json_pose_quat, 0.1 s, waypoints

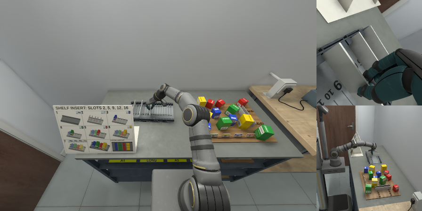R 592 217 60, 13 2 -99, -5 100 1, 0, tips 12 34 104, 19 45 105, 5 44 106. Base. Head 0 46. Camera 21 159 682, 70 0 -72, 0 -100 0
{"arm": {"position": [0.592, 0.217, 0.060], "rotation": [0.063, -0.025, 0.998, 0.008], "gripper": 0.000, "thumb": [0.012, 0.034, 0.104], "index": [0.019, 0.045, 0.105], "middle": [0.005, 0.044, 0.106]}, "base": [0.000, 0.000, 0.000], "head": [0.000, 0.801]}

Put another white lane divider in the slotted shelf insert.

{"arm": {"position": [0.591, 0.217, 0.057], "rotation": [0.063, -0.025, 0.998, 0.003], "thumb": [0.014, 0.051, 0.098], "index": [0.018, 0.037, 0.101], "middle": [0.004, 0.036, 0.102]}, "head": [-0.013, 0.796]}
